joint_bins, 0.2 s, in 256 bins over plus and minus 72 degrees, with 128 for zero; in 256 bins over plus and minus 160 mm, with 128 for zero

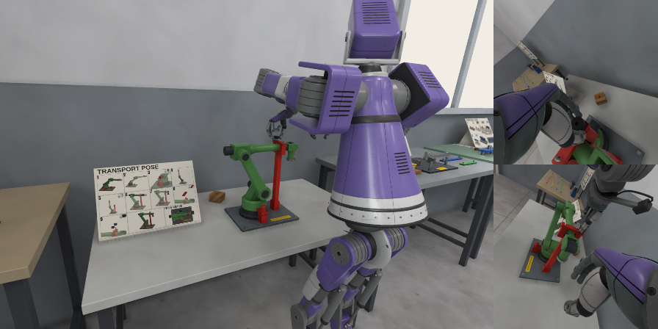R joints 58 54 -32 100 89 -84 -33, 453 -234 391, -2 -3 -100, 42 91 -3, 41, tips 15 19 124, 24 75 125, 6 75 126, -10 40 66. L joints 109 0 -104 73 75 -105 133, 507 -5 392, 0 1 -100, -44 -90 -1, 22, tips 15 -28 124, 24 -66 125, 6 -65 125, -10 -40 66. Torso joints 526. Base. Camera -552 679 614, 86 -43 -29, -43 -90 4

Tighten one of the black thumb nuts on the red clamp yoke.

128 128 128 128 128 128 128 110 128 128 128 128 128 128 128 128 128 128 128 128 131 140 127 150 117 144 106 15 128 121 126 128 132 127 128 130 127 128 129 127 128 128 128 128
